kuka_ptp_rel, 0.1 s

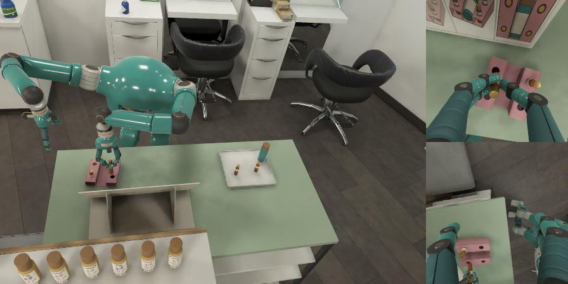R joints 140 95 -90 113 -60 97 39, 422 -292 149, -8 6 -99, -98 -17 7, 126, tips 0 -75 145, 12 74 147, -12 74 147. L joints 133 36 -79 99 -90 95 24, 490 -28 91, 29 12 -95, 39 -92 1, 4, tips 0 12 144, 12 -3 145, -12 -15 147. Torso joints 356. Base. Camera 1370 344 1265, -69 4 -73, -9 99 13

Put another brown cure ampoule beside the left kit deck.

L: PTP_REL {A1 -0.25, A2 0.06, A3 0.03, A4 -0.63, A5 0.22, A6 -0.09, A7 -0.73}
L: GRIP(0.0)
L: SET_middle({middle_x 0.0, middle_y 1.1, middle_z -1.0})
